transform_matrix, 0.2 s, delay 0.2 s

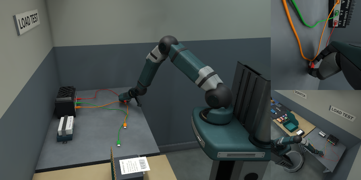R 503 -478 14, -3 -71 -71, 100 -3 0, 7, tips 16 31 124, 16 62 125, 7 44 64. Base. Camera 425 793 705, 0 -90 -43, -100 0 0
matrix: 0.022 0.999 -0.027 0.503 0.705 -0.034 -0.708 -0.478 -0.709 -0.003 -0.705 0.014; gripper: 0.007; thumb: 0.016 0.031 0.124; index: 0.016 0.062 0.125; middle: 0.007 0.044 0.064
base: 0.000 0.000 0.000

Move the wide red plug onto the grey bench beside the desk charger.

matrix: 0.032 0.999 -0.029 0.502 0.709 -0.043 -0.704 -0.479 -0.704 0.002 -0.710 0.036; gripper: 0.001; thumb: 0.016 0.038 0.122; index: 0.016 0.055 0.124; middle: 0.007 0.045 0.063
